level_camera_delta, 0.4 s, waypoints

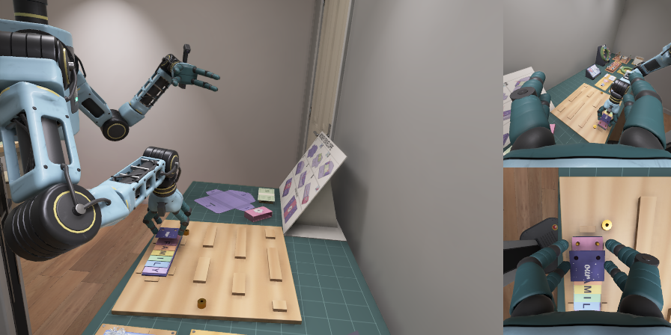R -199 417 775, 0 93 36, 100 0 2, 50, tips 19 -33 131, 19 33 131, -19 34 131, -19 -34 131. L -170 28 994, 53 16 -83, -83 -8 -55, 112, tips 19 66 131, 19 -66 131, -19 -66 131, -19 66 131. Base. Camera 481, 2 29 96, 100 -7 0

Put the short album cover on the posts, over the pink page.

R501501499t500499500i500500500m500492499r500507499 L500500500 B500500500
